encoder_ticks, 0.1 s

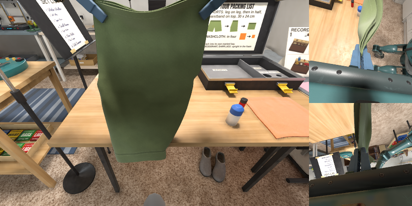R joints 103 32 -52 69 -61 102 -33, 485 -115 1162, -1 71 -70, -100 -1 1, 4. L joints 104 35 -56 70 122 -100 -35, 486 122 1157, -1 -71 -71, -100 0 0, 4. Torso joints 247. Base. Head 0 38. Camera 115 0 1188, 79 0 -61, 0 -100 0
3218,2410,1461,2838,1355,3204,1671,4,3236,2441,1406,2848,3438,916,1648,4,247,0,0,2048,2048,2480

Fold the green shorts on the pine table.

3218,2410,1461,2838,1356,3205,1672,0,3237,2440,1406,2848,3439,915,1649,0,247,1,1,2048,2049,2480
